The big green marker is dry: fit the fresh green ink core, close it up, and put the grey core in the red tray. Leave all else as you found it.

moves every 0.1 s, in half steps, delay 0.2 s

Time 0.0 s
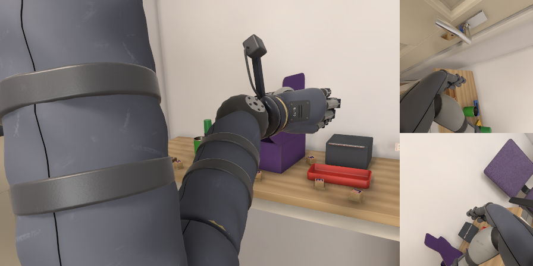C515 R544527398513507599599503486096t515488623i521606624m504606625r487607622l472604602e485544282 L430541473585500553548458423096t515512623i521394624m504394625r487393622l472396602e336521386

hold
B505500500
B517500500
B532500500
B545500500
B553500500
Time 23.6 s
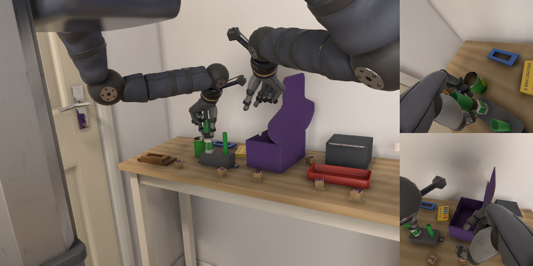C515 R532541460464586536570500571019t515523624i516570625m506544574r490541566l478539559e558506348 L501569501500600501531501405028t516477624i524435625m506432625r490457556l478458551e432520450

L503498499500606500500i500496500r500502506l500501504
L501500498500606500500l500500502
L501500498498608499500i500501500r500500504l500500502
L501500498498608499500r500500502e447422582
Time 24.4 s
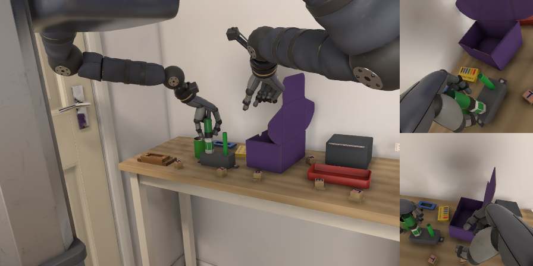C515 R532540460464586536570500571019t515523624i516570625m506544574r490541566l478539559e558506348 L501569500499600501406499465036t515479624i524428626m506428625r490460565l478460558e404497477

L501498506498566499500
L499498504498566499500l501501501
L501498503498566499500
L503498499500576500500
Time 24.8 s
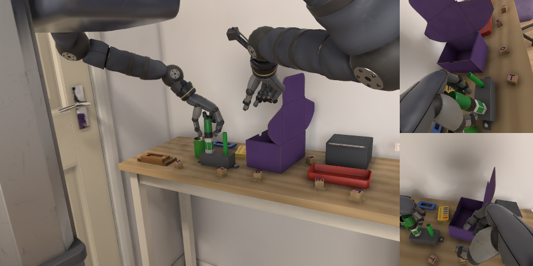C515 R532540460464586536570499571019t515523624i516570625m506544574r490541566l478539559e558506348 L500569501499600500401499514036t515479624i524428626m506428625r490459566l479461559e408490484

L504498498500588500500
L503498499498598499500
L502498501498602499500i500502500m500501500
L502498501500594500500t500495500i500506500m500505500e607484502
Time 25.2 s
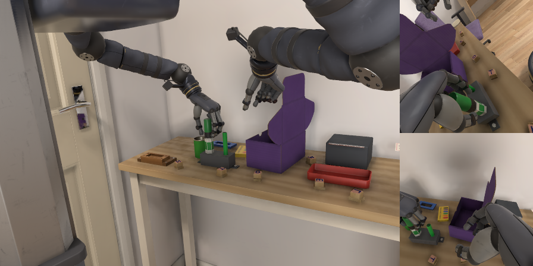C515 R532540460464586536570499571019t515523624i516570625m506544574r490541566l478539559e558506348 L501569501500600500429500570036t515479624i524428626m506428625r490459566l479461560e423492485

L500498500502578501500
L500498500502550501500i500506500m500505500
L500500500500522500500t500496500i500506500m500505500
Lt500501500i500506500m500505500
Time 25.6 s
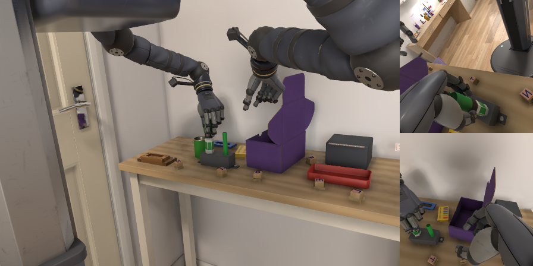C515 R533541460464586536570500571019t515523624i516570625m506544574r490541566l478539559e558506348 L501569501500600500478500597026t515475624i524434626m506433625r490459566l479461560e442489485

Li500506500m500505500
Li500506500m500500499
Li500507500
Lt500495499i499502499m500503499
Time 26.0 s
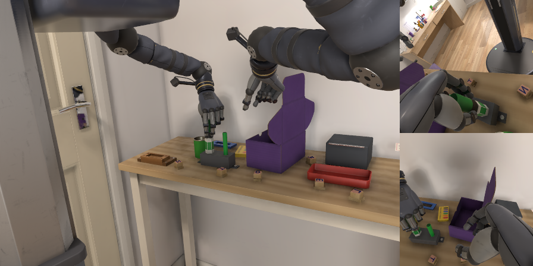C515 R532540460464586536570500571019t515523624i516570625m506544574r490541566l478539559e558506348 L501569501500600500480500598023t515477625i524441626m506437626r490459566l479461560e443489484

Lt501488498i499504498m500507499r500500498l500499498
L500500500502490501500t501489498i499503498m500505499r500500497l501500497
L500500500502466501500t500489498i499505498m500504499l501500497
L498500499500438500500t500488497m500505498r500500497l501500497
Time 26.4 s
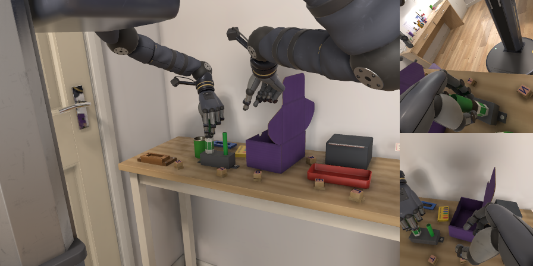C515 R532540460464586536570500571019t515523624i516570625m506544574r490541566l478539559e558506348 L501569501500600500477500597020t515475624i524442626m506438625r490459564l479461558e442489485

L497500501500414500500t500487497i499506498m500506498r500500497
L497500501501402498500t501486497l500500498e392504502
L499500502501402498500t501485496i498507497m500508497r500500497l500500498
L499502502500406500500t502483495i498508497l500500498
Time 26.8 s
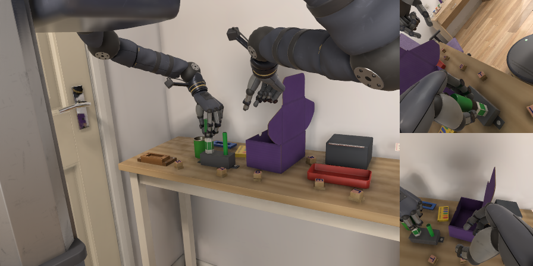C515 R532540460464586536570500571019t515523624i516570625m506544574r490541566l478539559e558506348 L501569501499600501427499568019t515475624i524442625m506438625r490460561l479461555e423491485

L500502500500416500500m499509496r500499497l500499498
L498502499501424498500e451496491
L497502498501430498500r499499498l500499499e459516479
L498500499500432500500
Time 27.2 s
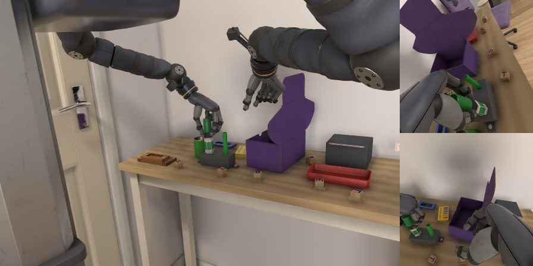C515 R533540460464586536570500571019t515523624i516570625m506544574r490541566l478539559e558506348 L501569501499600500401499511019t515474624i524442625m506438625r491459558l479460552e408490484

L497500501500432500500
L498502499500432500500m500510496r500499499l500499499
L498502499499422502500
L498502499499406502500
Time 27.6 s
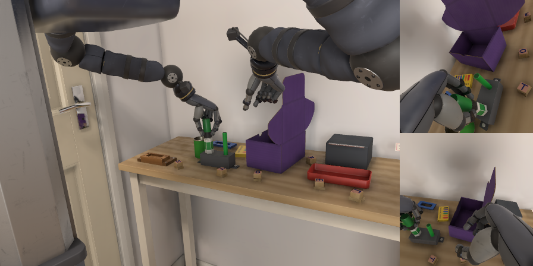C515 R532541460464586536570500571019t515523624i516570625m506544574r490541566l478539559e558506348 L501569501500600500408500462019t515473624i524442625m506437625r490458557l478459552e403497477

L497502501501398503500
L497502498501394503500
L497502498501392503500
L498502496501392503500
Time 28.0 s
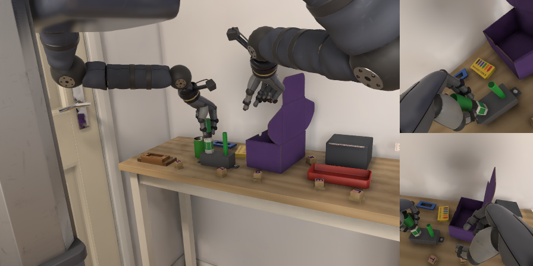C515 R532540460464586536570500571019t515523624i516570625m506544574r490541566l478539559e558506348 L501569502501600500457500410019t516473624i524442625m506437625r490458556l478458551e411512462

L496502495499394502500
L497502493499396502500t501487497i498508498m500509497r500499499
L497502493498408503500t500494499i499503499m500504499e603500473
L500502493498428503500t499500500i500500499m500499500r500501500
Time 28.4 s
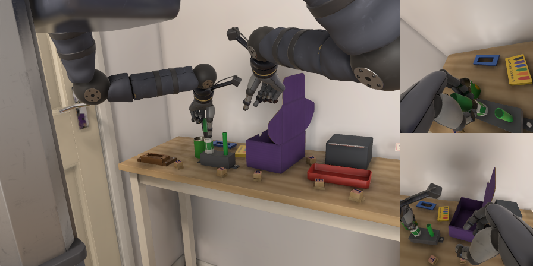C515 R532540460464586536570500571019t515523624i516570625m506544574r490541566l478539559e558506348 L501569502502600501534500406019t516473624i524441626m506437625r490458556l478458551e432520450

L500502493498476503500t500502500i500498500m500498500r500501500
L500502493498530503500t500503500i500497500m500497500
L498502496499570502500t500504500i500497500m500497500
L497500498497594501500t499506500i500488499m500493499r500501502l500501503e400496534
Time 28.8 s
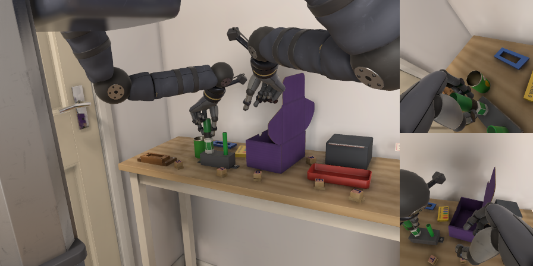C515 R533541460464586536570500571019t515523624i516570625m506544574r490541566l478539559e558506348 L501569502500600501551501414024t516476624i525438626m506434626r490458556l478458551e439520448

L499500497497604501500t499502500i499488499m500494500r500501506
L501500498500606500500r500501505l501502504
L501500498500606500500i499499500l501501504e405452561
L501498498498606499500r500499504l500500503
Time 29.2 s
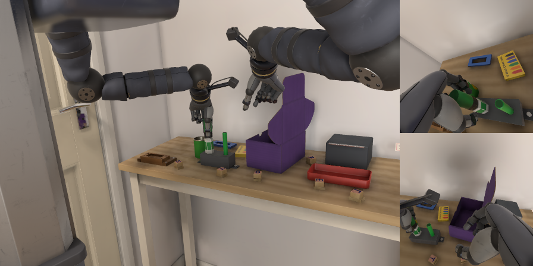C515 R532540460464586536570500571019t515523624i516570625m506544574r490541566l478539559e558506348 L501569501499600500480500402037t515479624i524426625m506428625r490459561l478460554e417517457

L500498500498606499500l500500503
L500498500498606499500r500500502
L501498503498592499500r500501502
L499498504498576499500l500500501
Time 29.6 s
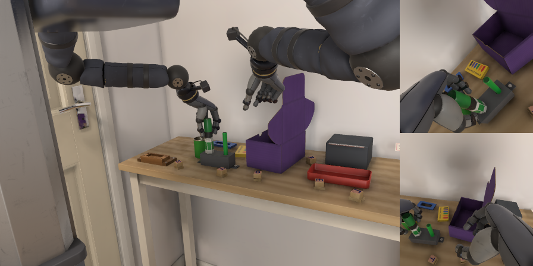C515 R532540460464586536570499571019t515523624i516570625m506544574r490541566l478539559e558506348 L501569500499600501416499446036t515479624i523427625m506428625r490459564l479460558e404502472

L501498503498568499500
L501498503498564499500e522454542
L501498506498564499500
L501498506498564499500
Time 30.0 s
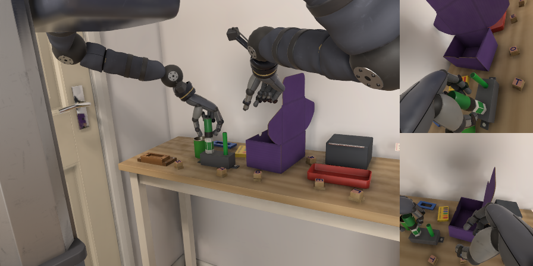C515 R532540460464586536570500571019t515523624i516570625m506544574r490541566l478539559e558506348 L501569500499600501400499497036t515479624i523427625m506428625r490460566l478461559e406491483

L502498501498572499500
L503498499500584500500
L503496499501594498500
L501498498498602499500
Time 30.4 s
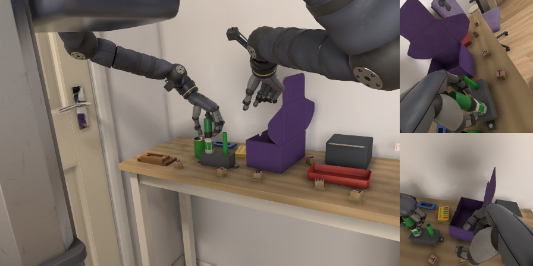C515 R532540460464586536570499571019t515523624i516570625m506544574r490541566l478539559e558506348 L501569501499600500413499550036t515479624i523427625m506428625r490460566l478461559e416491485

L502500501500600500500t500496500i500504500m500505500
L502500501500584500500
L500498500502562501500t500496500i500504500m500506500
L498498499502532501500t500496500i500504500m500506500
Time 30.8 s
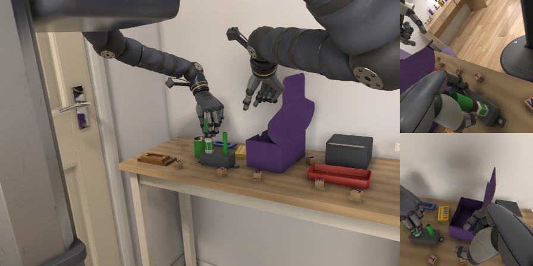C515 R532541460464586536570500571019t515523624i516570625m506544574r490541566l478539559e558506348 L501569501501600500466501594030t515476624i523430625m506431626r490460566l478461559e437490485

Li500504500m500505500
Lt500501500i500504500m500506500
Li500504500m500500499
Li500504500
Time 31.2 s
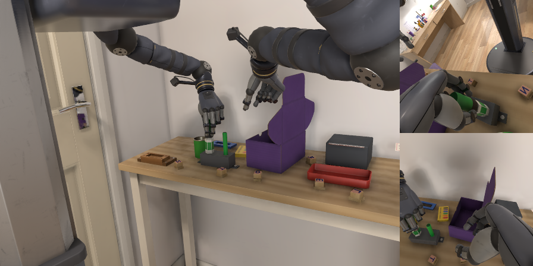C515 R532540460464586536570499571019t515523624i516570625m506544574r490541566l478539559e558506348 L501568501500600500480500598024t515475625i523435625m506436626r490460566l478461559e442489484

Li500504500
Li500504500
L500500500500496500500t500497500i500499500
L500500500500474500500t500492498i500501499m500503499r500500499e474500506
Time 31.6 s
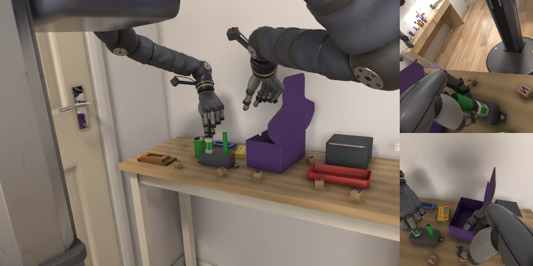C515 R532540460464586536570500571019t515523624i516570625m506544574r490541566l478539559e558506348 L501568501500600500479500598024t515477624i524439625m506436625r490460566l478461559e442489484

L499502502500448500500t500490498i499502499r500500497l501500497
L497502501500422500500i499504499m500504499
L498500499500404500500t501491498i499505498m500505498r500500497
L497500501500400500500t502489498i499506498m500506498r500500497l500500498e395500499
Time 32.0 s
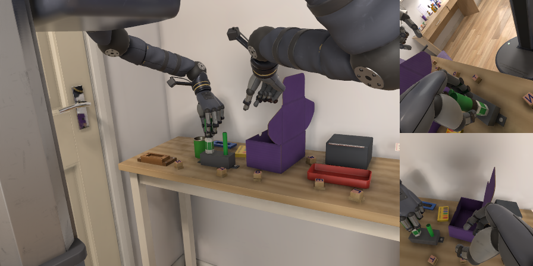C515 R532540460464586536570500571019t515523624i516570625m506544574r490541566l478539559e558506348 L501569501500600500446499584022t514474624i523438625m506436625r490460563l479460557e430491485

L499500502500404500500t502486497i499507498m499507498l500500498
L499500502500412500500t503485496i499508498m499508497r500500497l500499498
L498500499501422498500r500500497l500499498
L498502499501428498500l500499498e457510481
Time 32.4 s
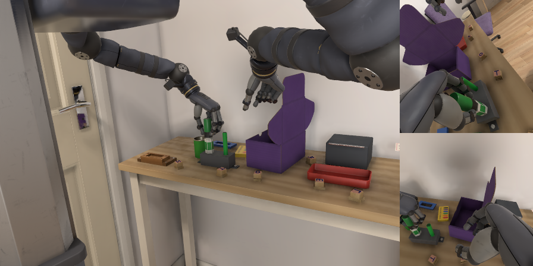C515 R532540460464586536570500571019t515523624i516570625m506544574r490541566l478539559e558506348 L501569501499600500404499529020t515473624i524439625m506436625r491460560l479460554e412490485

L498502499500432500500r500499498l500499498e467528470
L498500499500434500500
L498502499502434501500
L498502499502424501500r499499499l500499499
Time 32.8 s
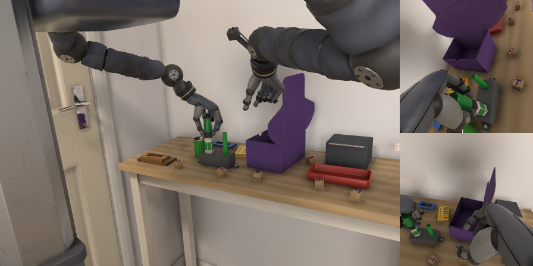C515 R532541460464586536570500571019t515523624i516570625m506544574r490541566l478539559e558506348 L501569501500600499403500477020t515472624i524439625m506436625r491459558l478459552e404494480

L497502501502410501500
L497502501501400503500
L497502501501396503500i498509497r500499499
L496502499501394503500
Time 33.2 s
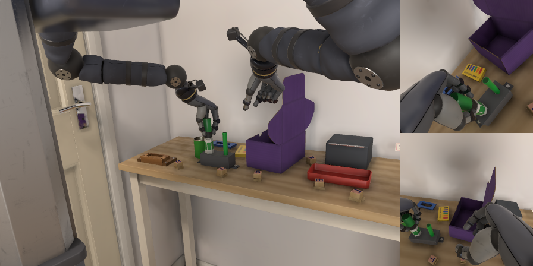C515 R532540460464586536570500571019t515523624i516570625m506544574r490541566l478539559e558506348 L501568501501600499435500424020t516472624i524439625m506436625r490458557l478458551e407508467

L496502499501392503500
L496502499501392503500e605536445
L497502498499392504500
L498502496499402504500t500493499i499505499m500504499
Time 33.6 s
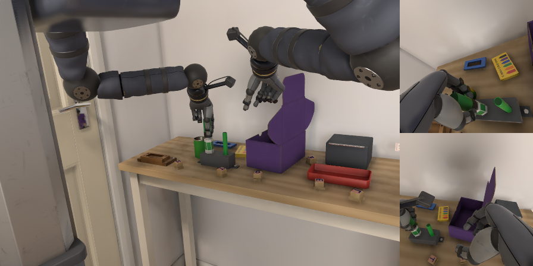C515 R532540460464586536570500571019t515523624i516570625m506544574r490541566l478539559e558506348 L501568502502600500509500400020t516473624i523439625m506436624r490458556l478458551e425519453

L498502496499420504500t500499500i500499500m500499500
L499502494t500501500i500498500m500498500
L499502494499516502500t500502500i500497500m500497500e484500509
L498502499499562502500t500504500i500497500m500497500
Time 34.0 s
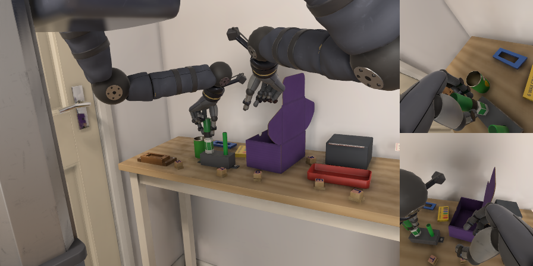C515 R533541460464586536570500571019t515523624i516570625m506544574r490541566l478539559e558506348 L501568501500600500560500420023t516474624i524437626m506434625r490458556l478458551e442519448

L496500499499588502500t500506500i500492500m500495500r500501502l500501501
L498498499500600500500t499503500m500495500r500503503l501502505
L501498498500606500500r500501506l500501503e393472551
L501498498500606500500r500501504l501502505
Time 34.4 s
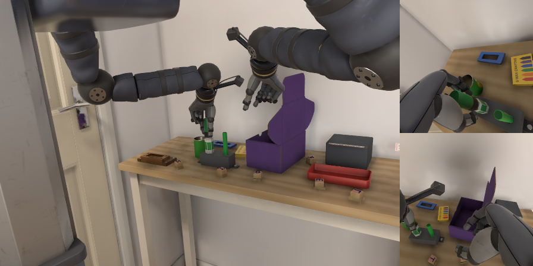C515 R532540460464586536570500571019t515523624i516570625m506544574r490541566l478539559e558506348 L501569501499600500506500400034t516479624i524429626m506429625r490459558l478459553e424519453

L500500500498606499500r500500503l500501504
L500498500498606499500m501500500r500500502e432430572
L502496501499606497500r500500502l500500502
L501498503499596497500r500500502
